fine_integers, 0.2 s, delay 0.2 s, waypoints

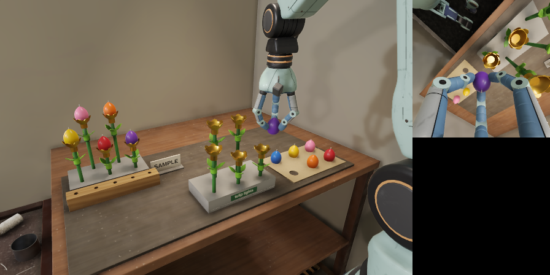R 291 -210 198, 0 -2 -100, 99 -10 0, 29, tips 0 -22 146, 20 12 146, -19 11 146. Base. Camera 31 407 452, 57 -71 -41, -79 -62 -2
29142,-21048,19813,23277,20955,-187,2852,0,-2152,14590,1973,1178,14591,-1935,1106,14560,0,0,0

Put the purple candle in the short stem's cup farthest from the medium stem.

30510,-18091,20402,22772,21607,-112,1440,0,-1491,14384,1122,618,14264,-957,584,14117,-40,7,1
